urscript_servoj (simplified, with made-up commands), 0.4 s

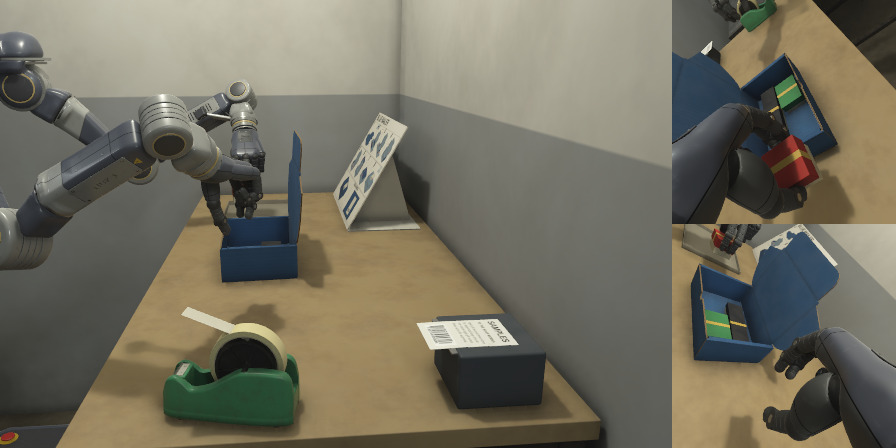R joints 36 53 -23 71 69 -94 -55, 583 -247 166, 14 22 -97, 51 82 26, 40, tips 15 19 125, 24 74 125, 6 74 126, -10 40 66, -21 39 59. L joints 10 55 -3 63 43 -112 -73, 568 168 132, 0 0 -100, -12 99 0, 45, tips 16 -16 124, 24 -76 125, 7 -76 125, -10 -42 56, -22 -42 51. Torso joints 530. Base. Camera 671 -1208 422, 8 96 -27, 100 -9 -1
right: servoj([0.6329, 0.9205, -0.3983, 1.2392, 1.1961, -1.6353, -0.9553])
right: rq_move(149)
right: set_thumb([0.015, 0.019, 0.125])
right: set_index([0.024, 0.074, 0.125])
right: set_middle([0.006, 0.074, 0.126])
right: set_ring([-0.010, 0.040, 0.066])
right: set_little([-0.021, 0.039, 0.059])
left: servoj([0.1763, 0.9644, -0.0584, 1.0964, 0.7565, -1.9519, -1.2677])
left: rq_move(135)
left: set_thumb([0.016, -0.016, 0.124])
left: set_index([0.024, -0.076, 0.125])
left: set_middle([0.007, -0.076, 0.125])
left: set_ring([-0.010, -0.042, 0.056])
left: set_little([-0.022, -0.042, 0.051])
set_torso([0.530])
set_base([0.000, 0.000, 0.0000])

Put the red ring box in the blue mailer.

right: set_thumb([0.015, 0.020, 0.125])
left: servoj([0.0056, 0.9537, -0.0983, 1.0410, 0.7480, -1.8225, -1.2116])
left: rq_move(174)
left: set_thumb([0.017, -0.028, 0.123])
left: set_index([0.024, -0.070, 0.124])
left: set_middle([0.006, -0.071, 0.124])
left: set_ring([-0.010, -0.042, 0.057])
left: set_little([-0.021, -0.041, 0.052])
set_base([0.000, 0.000, -0.0001])
